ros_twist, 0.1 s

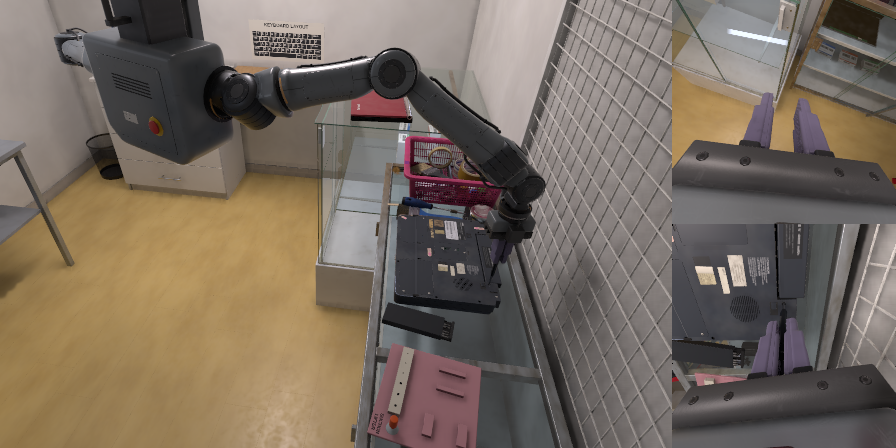R 207 -851 1084, 0 0 -100, 56 -83 0, 9. L 478 259 1164, 43 -61 -67, -82 -57 0, 26. Base. Camera -663 -917 1758, 68 42 -60, 53 -84 2

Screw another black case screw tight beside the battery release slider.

right_twist: {linear: {x: 0.002, y: 0.010, z: -0.019}, angular: {x: -0.01, y: 0.05, z: -0.25}}
right_gripper: {position: 0.000}
left_twist: {linear: {x: 0.000, y: 0.000, z: 0.000}, angular: {x: 0.00, y: 0.00, z: 0.00}}
left_gripper: {position: 0.026}
cmd_vel: {linear: {x: 0.000, y: 0.000}, angular: {z: 0.00}}
